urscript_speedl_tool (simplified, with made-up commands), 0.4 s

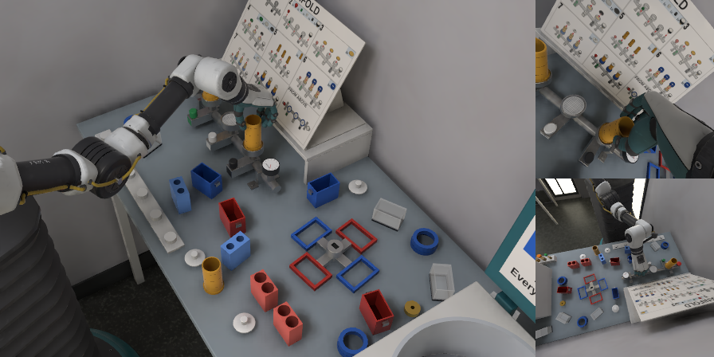R -35 1021 1108, -1 100 0, 77 1 64, 35, tips 15 21 125, 21 70 126, 4 71 126, -12 64 122, -28 66 109. Base. Camera 1186, 0 74 67, 100 0 0

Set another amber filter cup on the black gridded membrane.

speedl(in_tool([0.000, 0.000, 0.000, 0.00, 0.00, 0.00]), a=5)
rq_move(113)
set_thumb([0.000, -0.035, 0.000])
set_index([0.000, 0.040, 0.000])
set_middle([0.000, 0.032, 0.000])
set_ring([0.000, 0.043, 0.000])
set_little([0.000, 0.038, 0.000])
set_base([0.000, 0.000, 0.000])
